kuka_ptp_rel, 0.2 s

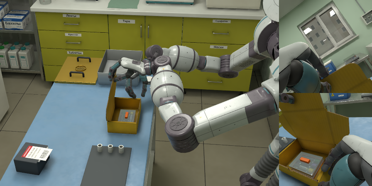R joints 35 39 -11 95 76 -70 16, 690 -254 84, -19 64 -74, 98 20 -7, 26, tips 21 35 153, 29 81 155, 6 81 155. L joints 82 18 -81 103 -9 -84 82, 792 -127 257, 68 0 -73, -73 0 -68, 0, tips 21 -49 153, 30 -69 154, 5 -69 155. Torso joints 534. Base. Camera 511 1496 1247, 8 -83 -55, -100 -10 0

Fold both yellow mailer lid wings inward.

R: PTP_REL {A1 0.04, A2 -0.06, A3 -0.07, A4 -0.18, A5 -0.01, A6 0.00, A7 -0.08}
R: GRIP(28.1)
L: PTP_REL {A1 -1.94, A2 0.35, A3 -3.52, A4 0.42, A5 -10.81, A6 -0.49, A7 4.46}
